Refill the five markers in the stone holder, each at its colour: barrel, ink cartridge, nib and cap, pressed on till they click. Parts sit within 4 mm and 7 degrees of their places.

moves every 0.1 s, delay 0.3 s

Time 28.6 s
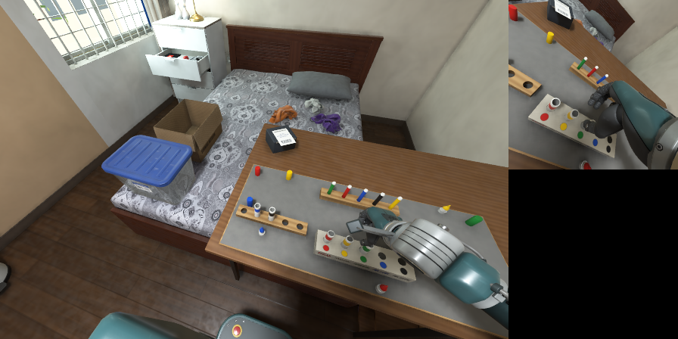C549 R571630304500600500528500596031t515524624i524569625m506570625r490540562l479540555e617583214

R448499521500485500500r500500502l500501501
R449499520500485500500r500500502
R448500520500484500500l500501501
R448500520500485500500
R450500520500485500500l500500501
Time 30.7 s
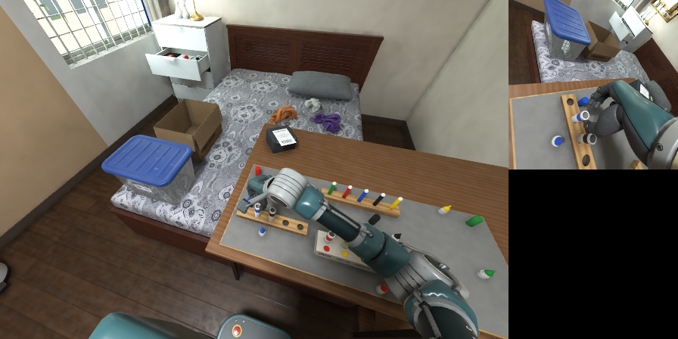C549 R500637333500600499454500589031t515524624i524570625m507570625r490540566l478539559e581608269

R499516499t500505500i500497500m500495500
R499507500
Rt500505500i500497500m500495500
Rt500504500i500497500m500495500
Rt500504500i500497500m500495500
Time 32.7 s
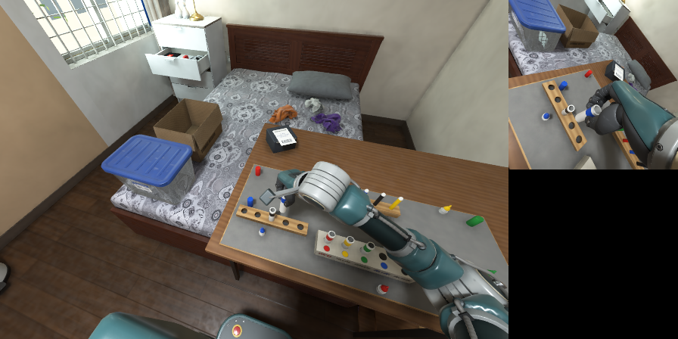C549 R523620324500600499480501598013t515532624i524560626m506560625r490540563l479540556e595602261

R547500480500518499500r500501497l500501498
R547499480500518499500m500497499r500501497l500501498
R548499480500518500500t501509498
R548499480500518500500r500501498l500501499
R548499480500519499500l500501499e517470459
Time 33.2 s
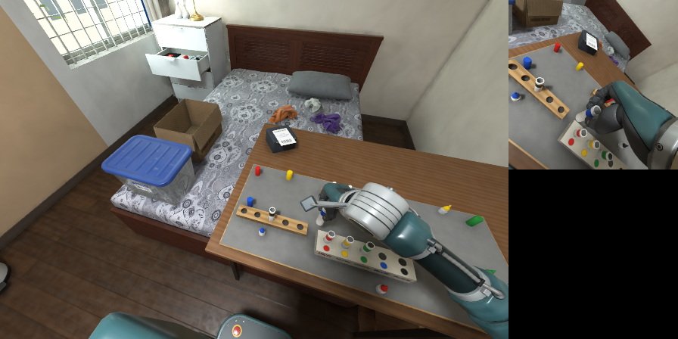C549 R549621314500600499515501599013t515531624i523560625m506560625r490540559l479540553e608597240

R547500480500519499500
R543500482500518500500r500502499
R539503483499517500500
R534513486500514499500
R529525488500509499500
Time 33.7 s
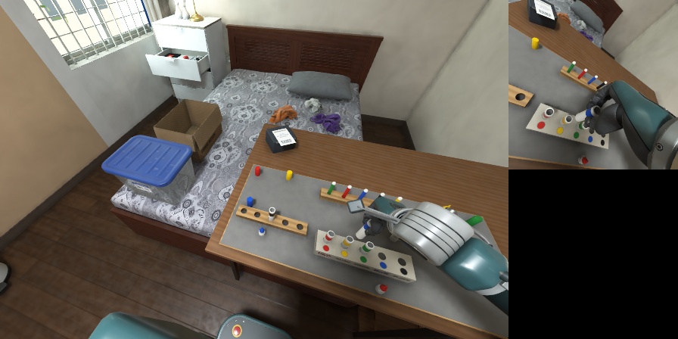C549 R576621303500600500548501588013t515531625i523560625m506560625r490542556l478542551e617583218

R520529490500506500500
R511525494500504500500
R504514497
hold
hold
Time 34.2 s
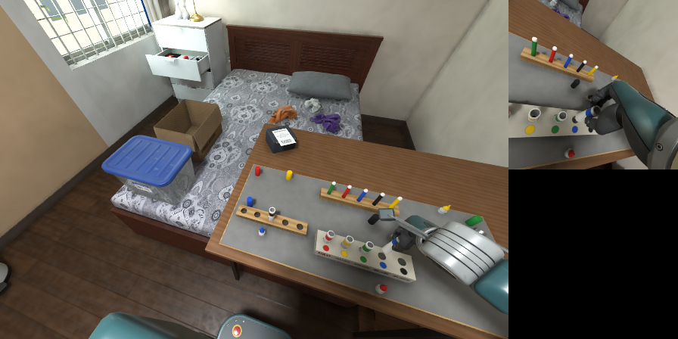C549 R594630296499600499566501575013t515531625i523560625m506560625r490543556l478542551e619573206

hold
hold
R500508501
R501515502
R500515501
R500512500
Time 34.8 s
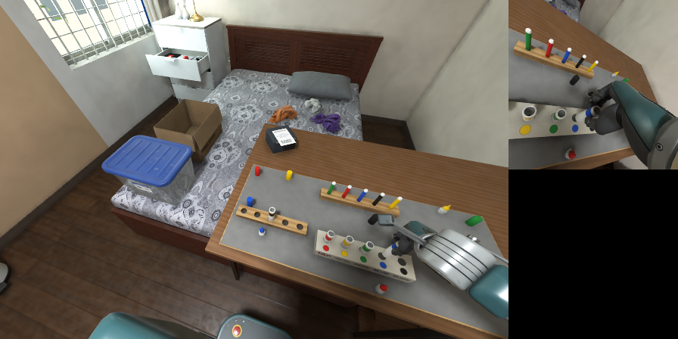C549 R595634296500600499567501574013t515531625i523560625m506560625r490543556l478542551e619574205

R498513499
R497515499
R497516499
R498516499
R498510500
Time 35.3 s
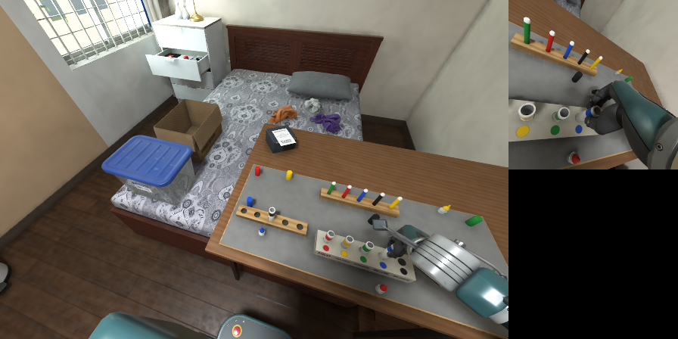C549 R596641296500600499567501574013t515531625i523560625m506560625r490543556l478542551e618577205

hold
Rt500511497
Rt500512496i499494498m500495498
Rt500509497i500495498m500496498
R499500499t501503500i500498500m500499500
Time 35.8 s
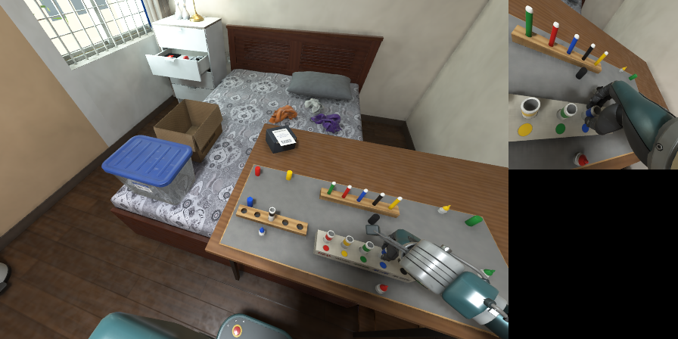C549 R595647296500600499567501574013t515531625i523560625m506560625r490543556l478542551e617581206

R499499499t501499500i500501500m500501500
Rt501499500i499502500m500502500
Rt500498500i499503500m500502500
Rt500498500i500503500m500503500
R499496500t500498500i500503500m500503500
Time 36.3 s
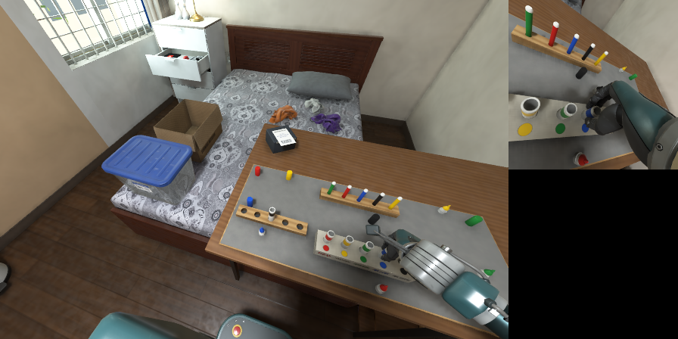C549 R595647296499600499567501574015t514530625i524560626m506560625r490543556l478542551e617581206

R499483500t500494500i500507500m500507500r500498504l500499503
R497470500t501495500m500507500
R488463503500499500500t501497500r500498507l501498506
R477464508500496500500r500500504
R467476513500491500500r500500504l500500503
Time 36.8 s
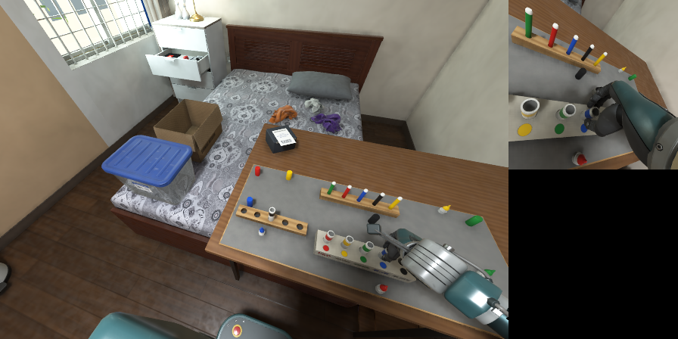C549 R595645296500600499567501574023t514527625i523565625m506565625r490543556l478541551e617579206

R459490517500486500500l500500502e495523524
R452498519500484500500i501501500r500500502l500500502e491528531
R449499520500484500500e487531535
R448500520500484500500r500499501e484530537
R448500520500484500500r500499501e482526539
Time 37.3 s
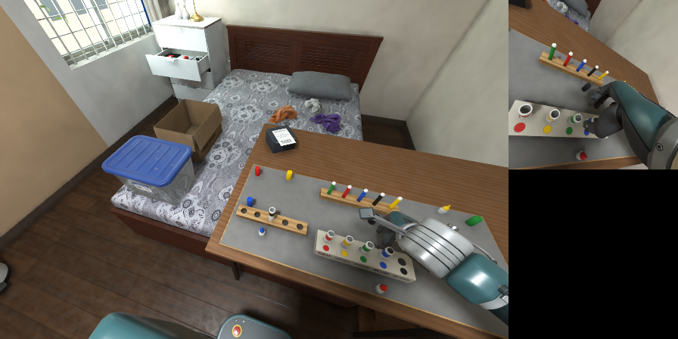C549 R582630302500600499557501582031t515523625i523569625m506570625r490541564l478540558e617584214

R448499520500484500500e480523539
R448500520500485500500e478520539
R448500520500485500500e476516539
R449500520501484500500e476513536
R454501518501483500500e479508530
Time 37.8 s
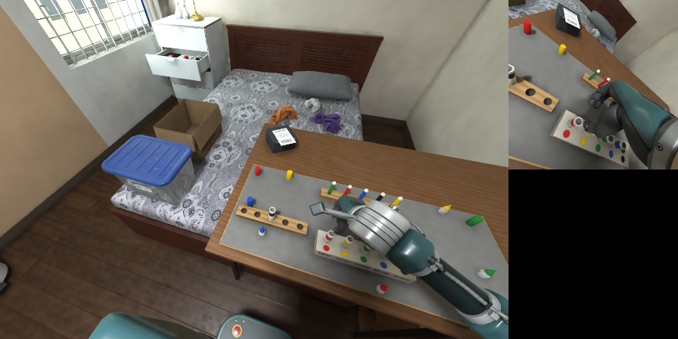C549 R555630313500600499530501595032t515523625i524570625m506570625r490540566l478539559e608600235

R459503516500483500500e482505525
R458508516500487501500e478507525
R455514517500490501500
R461516515501492500500
R473514510501494500500
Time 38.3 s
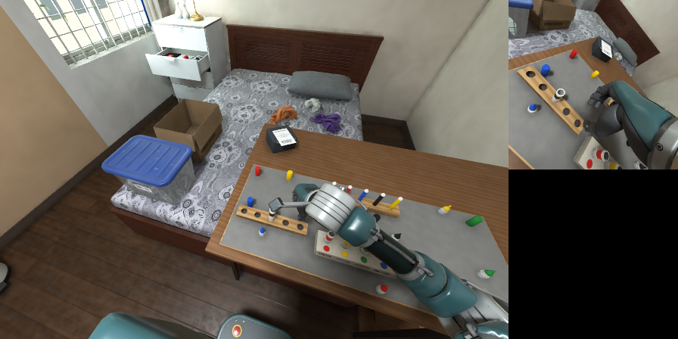C549 R529631323501600499500501600032t515523625i524570625m506570625r490540566l478539559e595606254

R486508504
hold
hold
hold
R499510499500499500500
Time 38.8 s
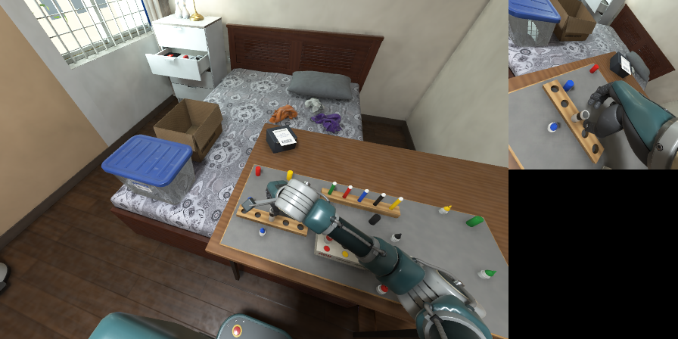C549 R513637329501600499487501599032t515523625i524570625m506570625r490540566l478539559e585610262

R499520498
R500524498500500500500
R499522499t500504500i500497500m500498500
R499515500t500506500i500495500m500496500
R499506500i500495500
